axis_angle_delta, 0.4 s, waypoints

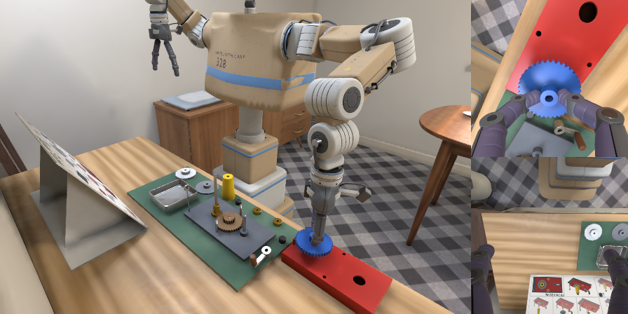R 288 -152 339, 0 0 -100, 0 100 0, 126, tips 0 -74 146, 0 74 147. L 358 546 83, -1 -1 -100, 83 56 -2, 16, tips 0 16 146, 0 -16 146. Base. Camera 801 765 522, -60 -65 -47, -73 68 0

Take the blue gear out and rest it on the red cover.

right position: 0.0 0.0 0.0; rotation: -0.98 0.18 -0.06 0.1; index: 0.0 0.0 0.0
left position: -0.6 1.3 -3.1; rotation: 0.82 -0.48 -0.31 0.7; gripper: 0.1; thumb: 0.0 -1.3 -0.5; index: 0.0 2.0 -0.8
base: 0.0 0.0 0.0
